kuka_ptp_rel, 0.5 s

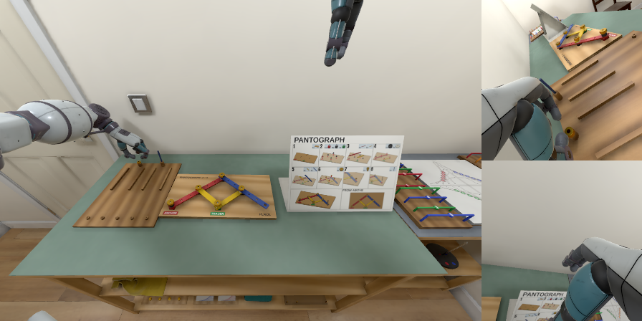R joints 137 29 -73 101 77 -105 74, 689 -14 528, 0 0 -100, 99 -11 0, 119, tips 21 -14 152, 30 130 154, 6 130 155. L joints 117 71 -115 48 145 -81 -106, 636 751 51, 0 -2 -100, -33 94 -2, 14, tips 25 -34 133, 26 -83 135, 8 -54 93. Torso joints 452. Base. Camera 210 30 570, 72 27 -63, 35 -94 0

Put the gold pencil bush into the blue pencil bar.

R: PTP_REL {A1 -0.03, A2 0.02, A3 -0.01, A4 -0.04, A5 -0.02, A6 0.04, A7 -0.06}
L: PTP_REL {A1 -2.96, A2 0.48, A3 0.96, A4 1.04, A5 0.52, A6 3.01, A7 -1.74}
L: GRIP(13.7)
